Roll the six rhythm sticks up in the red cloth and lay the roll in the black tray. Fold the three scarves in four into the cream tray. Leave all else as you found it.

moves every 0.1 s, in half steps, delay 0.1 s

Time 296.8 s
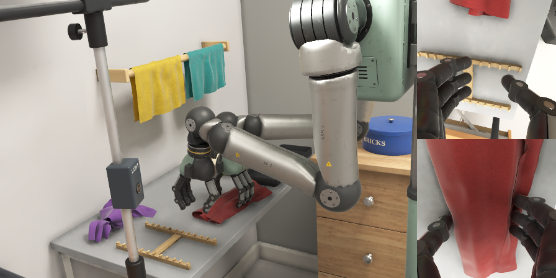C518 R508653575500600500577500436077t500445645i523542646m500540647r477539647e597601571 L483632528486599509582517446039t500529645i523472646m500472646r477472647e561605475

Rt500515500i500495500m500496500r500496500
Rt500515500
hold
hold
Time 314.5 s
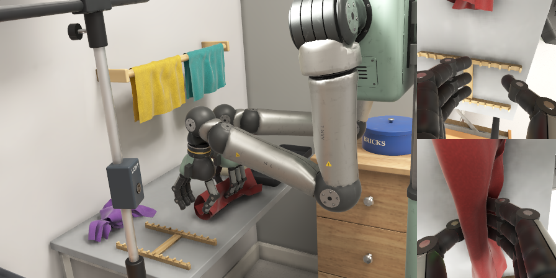C518 R507647576500600500576500435011t500474644i523502646m500503645r477502646e595601571 L483632528486599509582517446039t500529645i523472646m500472646r477472647e561605475

Rt500512497i500493497m500493498r500493497
hold
R503496500r500492497
Rt500513497i500492497
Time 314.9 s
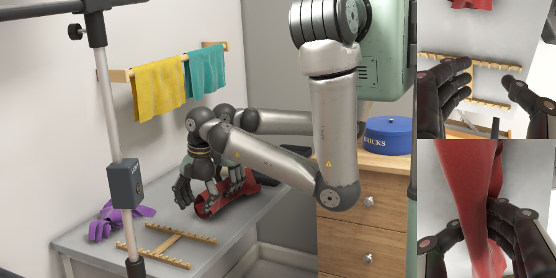C518 R507646576500600500576500435011t500474644i523502646m500502646r477502646e595601571 L483632528486599509582517446039t500529645i523472646m500472646r477472647e561605475

Rm500493497
hold
Rt500514496r500492497
Rm500492497
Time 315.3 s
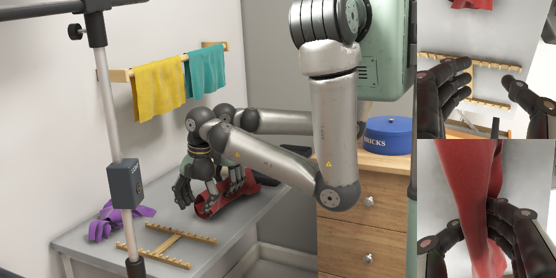C518 R507646576500600500576500435010t500473644i523501646m500502646r477501646e595601571 L483632528486599509582517446039t500529645i523472646m500472646r477472647e561605475

hold
Ri500491497r500491496
Ri500491496
hold
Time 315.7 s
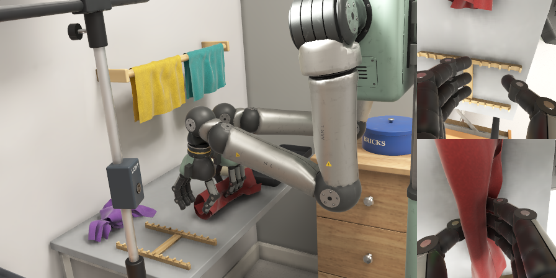C518 R507646576500600500576500435010t500473644i523501647m500501647r477501647e595601571 L483632528486599509582517446039t500529645i523472646m500472646r477472647e561605475

Rt500515496
hold
hold
R500498500m500492496
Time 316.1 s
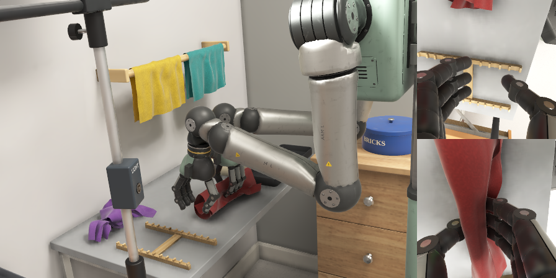C518 R507646576500600500576500435010t500473645i523501647m500501647r477501647e595601571 L483632528486599509582517446039t500529645i523472646m500472646r477472647e561605475

R500500500500498500500
R499502502500496500500
R498504503502496501500
R498504503502496501500
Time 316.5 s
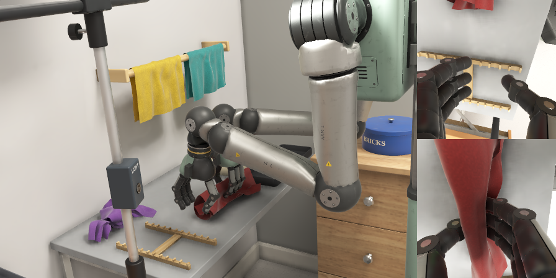C518 R506647576500600500577500437010t500473645i523501647m500501647r477501647e595601571 L483632528486599509582517446039t500529645i523472646m500472646r477472647e561605475

R499504502500496500500
R499506502500496500500
R498508503500494500500
R498510503
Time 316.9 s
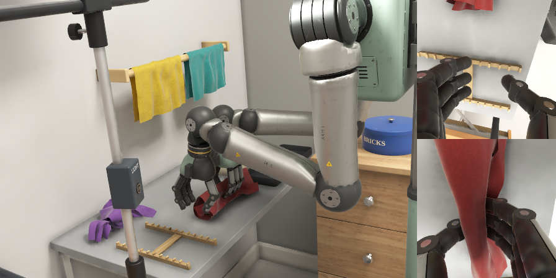C518 R505647577500600500579500439010t500473645i523500647m500501647r477501647e594601571 L483632528486599509582517446039t500529645i523472646m500472646r477472647e561605475

R498512503500496500500
R500512503500496500500
R500514503
hold
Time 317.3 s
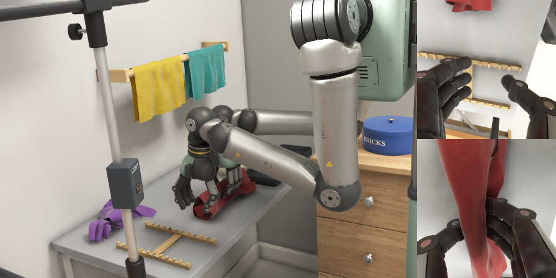C518 R504648577499600500581501441010t500473645i523500646m500501646r477500647e593600571 L483632528486599509582517446039t500529645i523472646m500472646r477472647e561605475

hold
hold
R500498500500500500500
hold
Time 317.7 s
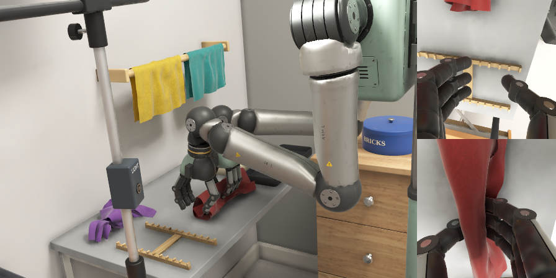C518 R504648577499600500581501441010t500473645i523500646m500501646r477500647e593600571 L483632528486599509582517446039t500529645i523472646m500472646r477472647e561605475

hold
hold
hold
R503498500
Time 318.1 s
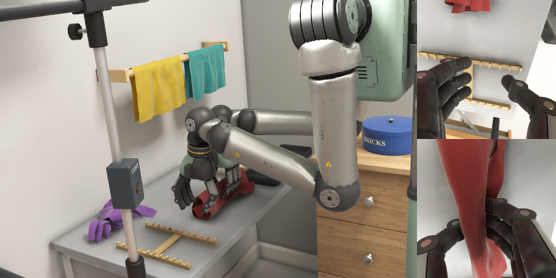C518 R504647577499600500581501441010t500473645i523500646m500501646r477500647e593600571 L483632528486599509582517446039t500529645i523472646m500472646r477472647e561605475

hold
hold
hold
Rt500515495
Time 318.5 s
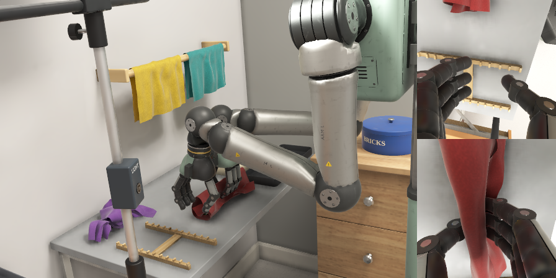C518 R504647577499600500581501441010t500473645i523500646m500501646r477500646e593600571 L483632528486599509582517446039t500529645i523472646m500472646r477472647e561605475

hold
hold
hold
hold
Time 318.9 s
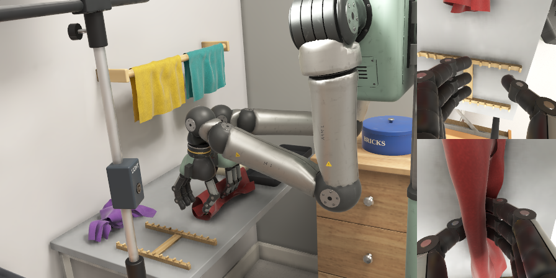C518 R504647577499600500581501441010t500473645i523500646m500501646r477500646e593600571 L483632528486599509582517446039t500529645i523472646m500472646r477472647e561605475

Rt500511497i500499499m500499499r500499499
Rt500500499i500515501m500515501r500518501
Rt500489500i500528501m500527501r500532501
Rt500485500i500531500m500531500r500535499
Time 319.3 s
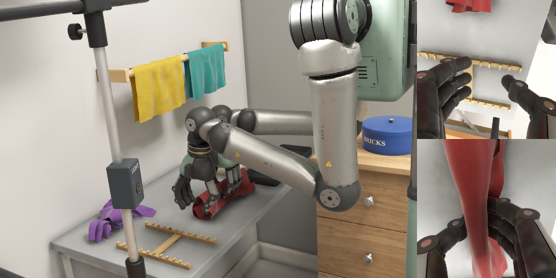C518 R504647577499600500581501441016t500474644i523507647m500508647r477508647e593600571 L483632528486599509582517446039t500529645i523472646m500472646r477472647e561605475

Rt500486501r500525499
Ri500516499m500516499
hold
Rt500499500
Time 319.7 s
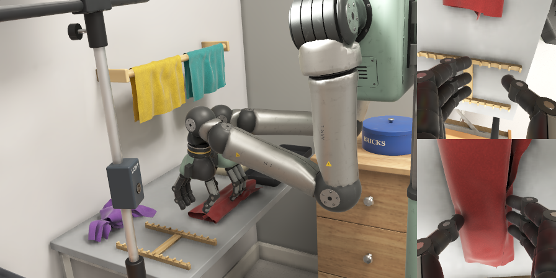C518 R504647577499600500581501441058t500460645i523535647m500536647r477538647e593600571 L483632528486599509582517446039t500529645i523472646m500472646r477472647e561605475

hold
hold
hold
R504506501t500499500i500501500
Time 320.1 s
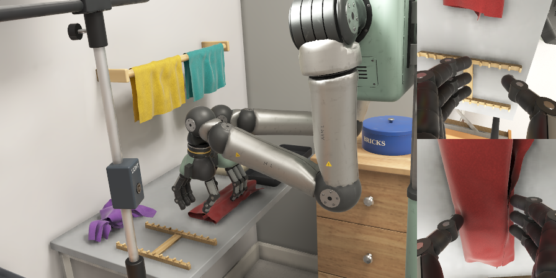C518 R504647577499600500581501441062t500460645i523539646m500539647r477539647e593600571 L483632528486599509582517446039t500529645i523472646m500472646r477472647e561605475

R507510500500498497500t500496500i500504500m500504500r500504500
R507504500t500492500i500508500m500507500r500508500
R504496501500500500500t500488500i500510500m500510500r500510500
R502492501t500487500i500511500m500511500r500511500
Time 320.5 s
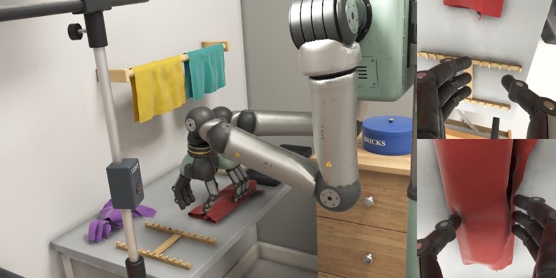C518 R504649577500600500582500442071t500455645i523544647m500544647r477544647e593600571 L483632528486599509582517446039t500529645i523472646m500472646r477472647e561605475

R503490502t500488500i500512500m500512500r500512500
R506488509t500488500i500512500m500512500r500512500
R511490520t500490500i500510500m500510500r500510500
R516494529
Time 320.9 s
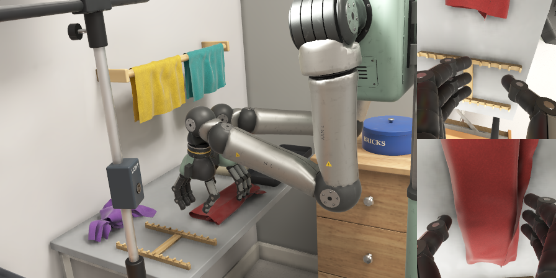C518 R505647579500600500581500442099t500441645i523558647m500558647r477558647e593600571 L483632528486599509582517446039t500529645i523472646m500472646r477472647e561605475

R519496535
R521496539498502499500
R521496539
R520496538
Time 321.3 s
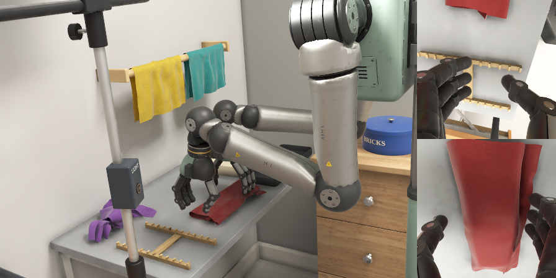C518 R509646587500600499581499441107t500437645i523562647m500562647r477562647e596601572 L483632528486599509582517446039t500529645i523472646m500472646r477472647e561605475

R520496538
R520496538
R521496537
R517496532
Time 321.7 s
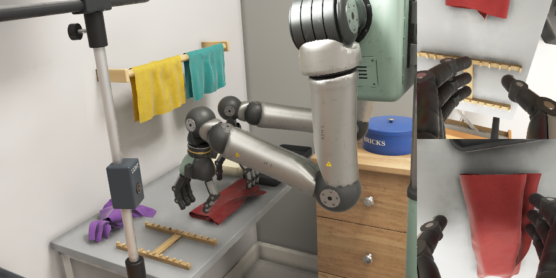C518 R513645595500600499581499441108t500436645i523562647m500562647r477562647e598602572 L483632528486599509582517446039t500529645i523472646m500472646r477472647e561605475

R512498521501502498500
R506498512
hold
hold
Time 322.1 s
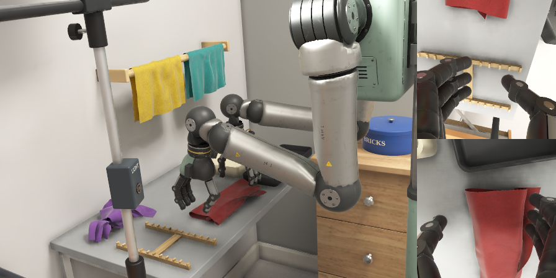C518 R515645599501600500580499440108t500436645i523562647m500562647r477562647e598602573 L483632528486599509582517446039t500529645i523472646m500472646r477472647e561605475

hold
hold
R499496492502498504500
R497494483506498509500
R495492472510498514500
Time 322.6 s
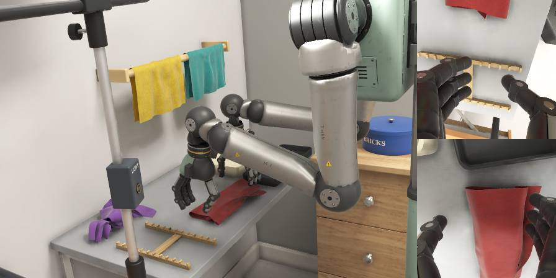C518 R514645598499600501581501441108t500436645i523562647m500562647r477562647e599602573 L483632528486599509582517446039t500529645i523472646m500472646r477472647e561605475

R494492464510498517500
R492492460512498518500
R491492464512498518500
R492500473506498512500
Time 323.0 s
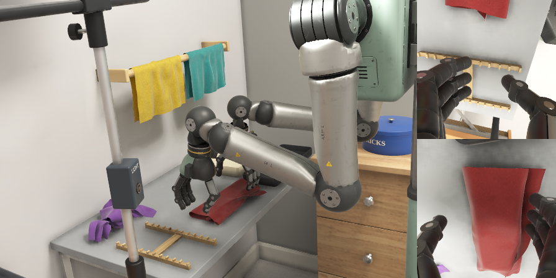C518 R512643590485598511581518444108t500436645i523562647m500562647r477562647e608604577 L483632528486599509582517446039t500529645i523472646m500472646r477472647e561605475

R495506479503498507500
R495508487
R495510489
R494510491
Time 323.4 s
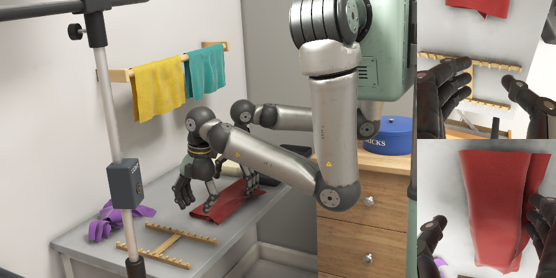C518 R510645587482598512581521445108t500436645i523562647m500562647r477562647e609604579 L483632528486599509582517446039t500529645i523472646m500472646r477472647e561605475

R497510490
R497512490
R496510492
R497508493
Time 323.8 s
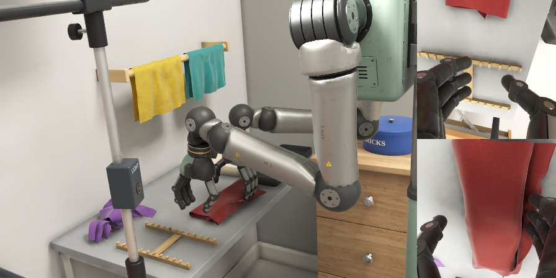C518 R509648585482598512581521445108t500436645i523562647m500562647r477562647e608603580 L483632528486599509582517446039t500529645i523472646m500472646r477472647e561605475

R499506494
hold
hold
hold
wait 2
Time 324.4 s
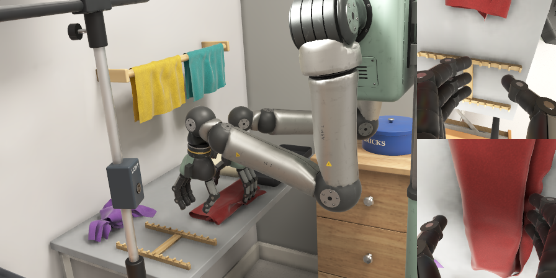C518 R509649584482598511581521445108t500436645i523562647m500562647r477562647e607603580 L483632528486599509582517446039t500529645i523472646m500472646r477472647e561605475

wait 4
R500500500
R500502500
hold
R503502500
R503502500
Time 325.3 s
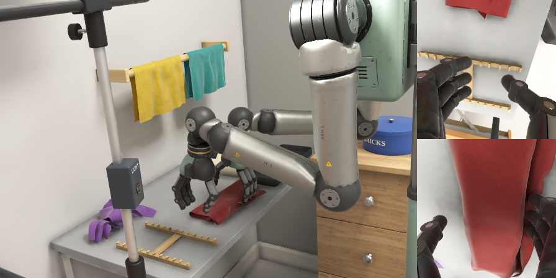C518 R508649584482598512581521445108t500436645i523562647m500562647r477562647e607603580 L483632528486599509582517446039t500529645i523472646m500472646r477472647e561605475

hold
R500502500
hold
R503502500
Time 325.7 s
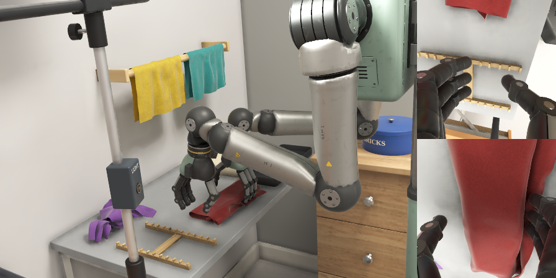C518 R508650584482598512581521445108t500436645i523562647m500562647r477562647e607603580 L483632528486599509582517446039t500529645i523472646m500472646r477472647e561605475

hold
R503502500
hold
R500502500
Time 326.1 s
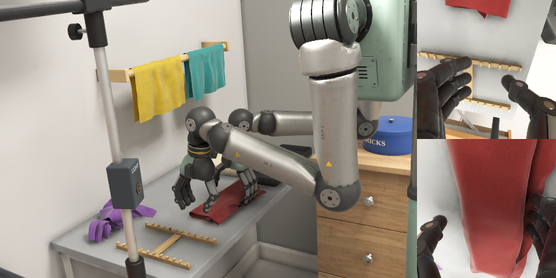C518 R509650584482598511581521445108t500436645i523562647m500562647r477562647e608603580 L483632528486599509582517446039t500529645i523472646m500472646r477472647e561605475

R500498500
R503498500
hold
hold
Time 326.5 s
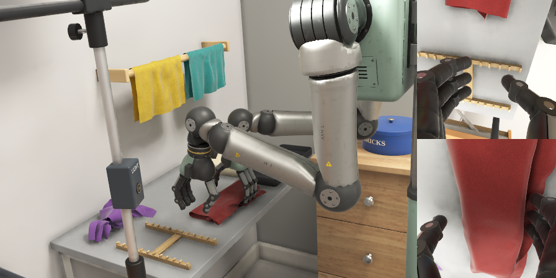C518 R509650584483598511581521445108t500436645i523562647m500562647r477562647e607603580 L483632528486599509582517446039t500529645i523472646m500472646r477472647e561605475

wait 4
R500500500
R501502498
R505502496
R508502496500500500500i500499500
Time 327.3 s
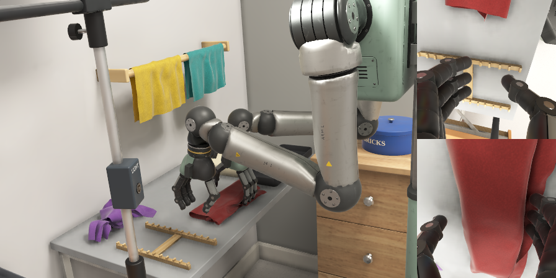C518 R509650584483598511581521445108t500436645i523562647m500562647r477562647e607603580 L483632528486599509582517446039t500529645i523472646m500472646r477472647e561605475

R512500494
R513500492
R513500492i500501500
R513500492
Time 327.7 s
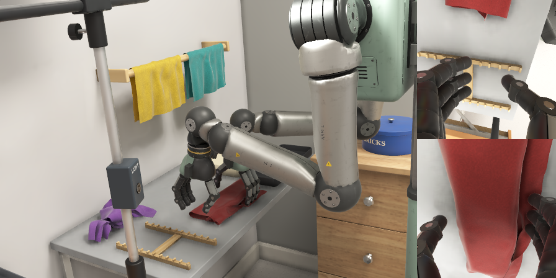C518 R511650583483598511581521445108t500436645i523561647m500562647r477562647e609604580 L483632528486599509582517446039t500529645i523472646m500472646r477472647e561605475

R513500492
R513500492
R513500492
R513500492i500502500
